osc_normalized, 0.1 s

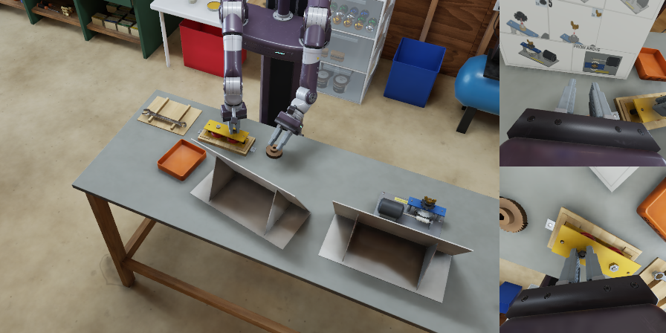R 531 29 82, 1 1 -100, 61 -79 0, 16. L 574 224 119, 80 -22 -56, -27 -96 0, 28. Base. Camera 1766 626 1452, -60 -26 -76, -40 92 1

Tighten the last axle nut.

[0.000, 0.000, 0.000, 0.000, 0.000, 0.000, 1.00, 0.000, 0.000, 0.000, 0.000, 0.000, 0.000, 0.41, 0.000, 0.000, 0.000]
